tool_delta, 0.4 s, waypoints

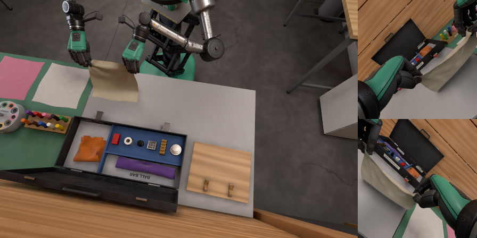R -412 717 546, 2 95 -31, 6 -31 -95, 0, tips 16 44 123, 21 57 126, 4 56 125, -13 52 121, -28 54 109. L -215 715 508, -13 95 -29, 40 32 86, 0, tips 14 -42 124, 22 -49 125, 2 -47 126, -12 -47 122, -27 -49 110. Base. Camera 1687, 1 94 35, 100 -1 0

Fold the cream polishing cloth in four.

R495524465508496512500t500506497i500493498m500498499r500500500l500499500 L495453474492504513500t505473487i497517492m502508495r500499500l500500500 B500500500
